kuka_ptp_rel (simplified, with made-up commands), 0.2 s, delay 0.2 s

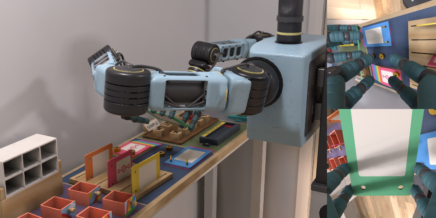R joints 82 48 -82 131 -97 60 8, 376 -5 976, 14 55 -82, -22 -79 -57, 84, tips 19 -50 131, 19 51 131, -19 51 131, -19 -50 131. L joints 101 57 -98 109 -51 66 121, 425 98 1015, -14 -62 -77, 17 75 -63, 19, tips 19 18 131, 19 -18 131, -19 -18 131, -19 18 131. Torso joints 672. Base. Camera -336 1298 1455, 48 -83 -29, -87 -50 -1

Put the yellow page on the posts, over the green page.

R: PTP_REL {A1 0.74, A2 -1.94, A3 -1.10, A4 -0.62, A5 -1.06, A6 6.36, A7 11.83}
R: GRIP(69.1)
L: PTP_REL {A1 0.63, A2 -2.35, A3 -0.14, A4 0.45, A5 -3.40, A6 5.10, A7 -7.26}
L: GRIP(19.5)
